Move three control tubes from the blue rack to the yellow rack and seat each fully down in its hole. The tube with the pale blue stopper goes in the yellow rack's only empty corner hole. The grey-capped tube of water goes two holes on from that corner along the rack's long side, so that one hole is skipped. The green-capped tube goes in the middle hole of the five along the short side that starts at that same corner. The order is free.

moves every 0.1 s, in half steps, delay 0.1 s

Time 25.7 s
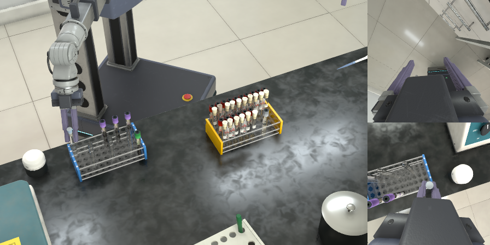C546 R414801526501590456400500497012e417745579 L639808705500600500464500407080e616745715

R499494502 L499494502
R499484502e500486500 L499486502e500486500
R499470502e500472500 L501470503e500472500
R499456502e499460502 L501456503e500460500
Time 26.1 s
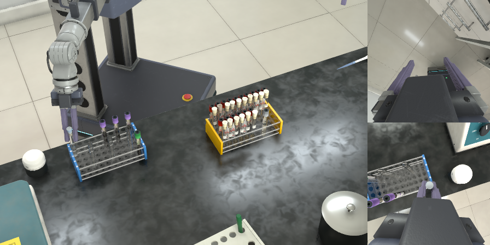C546 R414800526501590456400500497012e417742579 L639806706500600500464500407080e616742715

R499444502e500454504 L499446502e500454500
R502438501e501454509 L500440500e500454500
R502440501e501456507 L500440500e500456500
R502440501e500454504 L502440501e500454500
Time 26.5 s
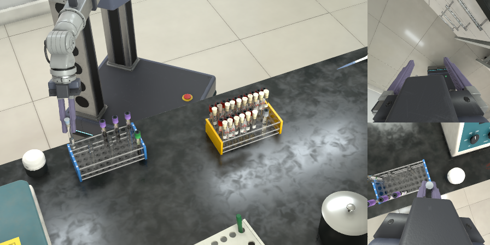C546 R414789526501589454400500497012e417732580 L639796706500600500464500407080e616732715

R499442502e499454502 L499438502e500454500
R499442502e499454502 L499438502e500454500
R499444502e500454500 L499440502e500454500
R499444502e500456500 L502440501e500456500
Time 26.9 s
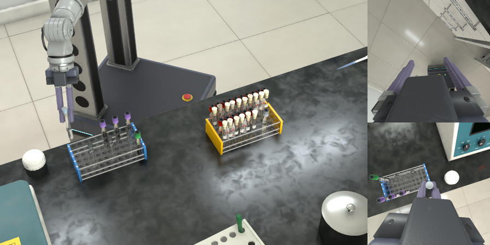C546 R414779526501589454400500497012e417722580 L639786706500600500464500407080e616722715

R502444501e500454500 L502442501e500454500
R502450501e500454496 L501448503e500454500
R499464502e499462491 L499462502e500462500
R499482502
